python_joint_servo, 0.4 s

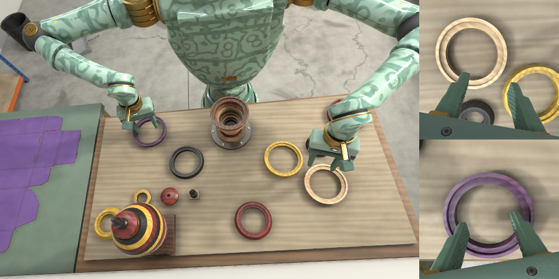R joints 99 81 -109 141 97 -89 77, 329 -308 915, 10 2 -99, 20 -98 0, 55. L joints 98 48 -95 101 109 -91 62, 537 235 966, 19 -5 -98, -32 -95 -1, 51. Torso joints 316. Base. Camera 771 -21 1679, -43 -8 -90, 5 99 -11
right.servo_j([1.719, 1.410, -1.898, 2.453, 1.695, -1.547, 1.342])
right.gripper.move(0.055)
left.servo_j([1.713, 0.845, -1.656, 1.760, 1.905, -1.587, 1.078])
left.gripper.move(0.051)
torso.move(0.316)
base.move(0.000, 0.000, 0.000)

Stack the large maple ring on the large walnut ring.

left.servo_j([1.597, 0.819, -1.641, 1.583, 1.807, -1.475, 0.937])
